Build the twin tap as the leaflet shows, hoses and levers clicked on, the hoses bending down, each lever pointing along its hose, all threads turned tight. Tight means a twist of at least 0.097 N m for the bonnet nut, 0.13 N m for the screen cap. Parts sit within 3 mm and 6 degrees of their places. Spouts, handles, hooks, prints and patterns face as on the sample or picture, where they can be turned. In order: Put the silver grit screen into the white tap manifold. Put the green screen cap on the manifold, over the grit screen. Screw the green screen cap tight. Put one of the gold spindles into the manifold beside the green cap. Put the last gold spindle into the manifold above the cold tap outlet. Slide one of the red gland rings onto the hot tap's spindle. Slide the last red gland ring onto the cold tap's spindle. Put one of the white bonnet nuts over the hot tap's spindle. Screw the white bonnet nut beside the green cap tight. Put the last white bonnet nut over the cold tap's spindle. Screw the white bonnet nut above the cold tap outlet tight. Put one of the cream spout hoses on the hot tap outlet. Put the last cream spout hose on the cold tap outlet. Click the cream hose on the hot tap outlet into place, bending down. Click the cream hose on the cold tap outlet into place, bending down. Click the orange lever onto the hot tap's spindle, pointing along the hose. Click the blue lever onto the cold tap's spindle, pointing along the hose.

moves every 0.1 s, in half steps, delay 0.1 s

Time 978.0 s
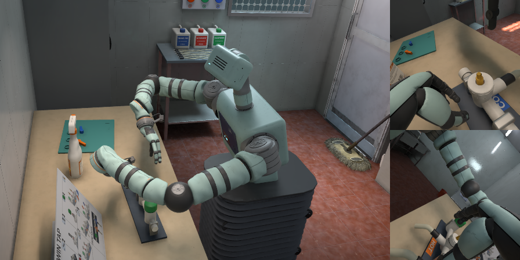C529 R478702549513594469535466412080t513490603i519587605m505586606e466676655 L453726537544590500536483408009t512476604i513445605m506464562e504688479

hold
hold
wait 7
R495498506500504500500t500502501i500501500m500498500 L504484500
R481498516502508502500t500507501i500498500m500497500 L504470500
R465496531504516502500i500495500m500494500 L502450500
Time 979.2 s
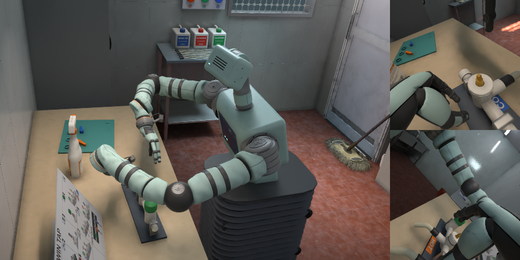C529 R476702550512594469533467412080t512490603i520588605m505588605e466676655 L453724537543590500536483408009t512476604i513445605m506464562e504687479

R448496545506522501500t500507501i500493500m500492500 L502430500
R432496554508528501500t500509500i500495500m500489500 L504414500500498500500
R425498561510532501500t500509500i500493500m500493500e524472542 L506408496
R421498563510534503500t500506499i500489500m500491500e526470542 L515412483500492502500
R419496563510534501500t500505499i500487500m500493500 L526424472500484504500
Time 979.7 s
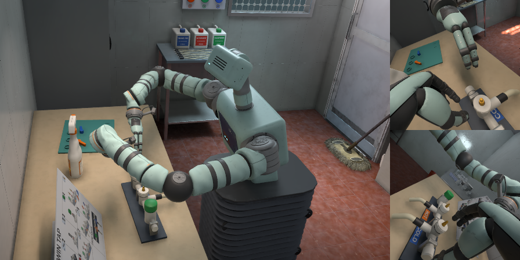C529 R458702564504596474510473404060t513504605i520577605m505576605e471671667 L453703536543590501538483409009t512476604i513445605m506464562e502676478

R421498563510534501500t500509499i500488500m500489500 L536438455501478506500
R421502563510534501500t500510500i500495500m500490500 L545450442501472508500
R419506561510534499500t500509500i500495500m500495500 L551458437499466510500
R419510561510534499500t500503500m500496500 L553462435497464510500
R421512563510534499500t500499500i500499500m501500500 L553464433497466508500
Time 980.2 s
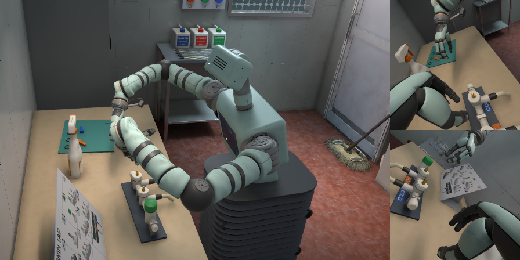C529 R435704582497598482479482404036t513515605i520563605m505564605e477666675 L464689523533594510561486422009t512476604i513445605m506464562e516668459

R421514563510534499500t500504500i500498500m500497500 L553464433497466508500
R419514563510532497500t500502500i500499500m500499500 L555462435495464508500
R421514563510532497500t500506499i500497499m500497499 L555464435495464508500
R419514563510534497500t500500499i500501500m500500501e487500483 L553464433495464508500
R419514561510534497500t500499500i500501500m500500501e482502477 L553462433493464509500
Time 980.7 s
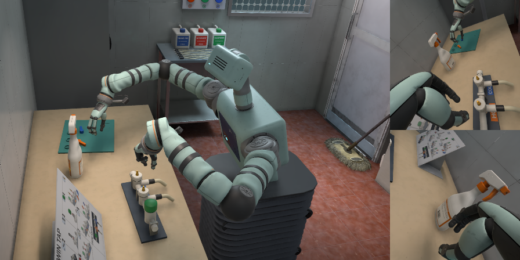C529 R412708600496600492449491414029t513519604i520560605m505561605e478665675 L478680505520597515585491448009t512476604i513445605m506464562e541659444

R421514559508534495500e478508472 L553462435493464507500
R423518559508532495500 L553464435492464505500
R434524550508528497500 L551462437490464505500
R447532541506522497500 L553462437491464507500
R466534525504514500500 L553462437490464505500
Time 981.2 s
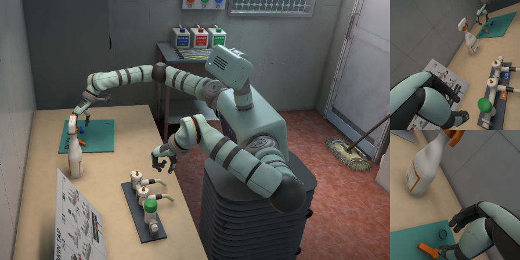C529 R392714616500600499427499432032t513517604i520562605m505561606e473667669 L492670487508599513598495481009t512476604i513445605m506464562e570647441

R485534511502508500500 L553464437488464503500
R496528502 L553464437488464503500
R500516498 L551464439490464503500
R502506498 L548466446490468503500
R502500500 L540472452490474501500
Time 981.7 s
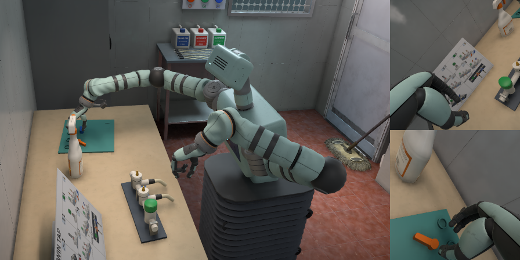C529 R388722619501600500423500436032t513517604i520562605m505561606e471671665 L505661470501600505599499516009t512476604i513445605m506464562e595638450

L527480466492480501500e519496512
L516486481496488500500
L509492491498494500500
hold
hold
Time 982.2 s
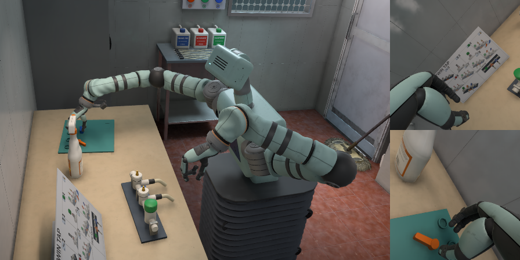C529 R388722618501600500423500436032t513517604i520562605m505561606e471672665 L511657463500600500596500529009t512476604i513445605m506464562e603636455

hold
hold
hold
R502496502
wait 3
R502504500
R502514500
R504526502502500502500 L502498502
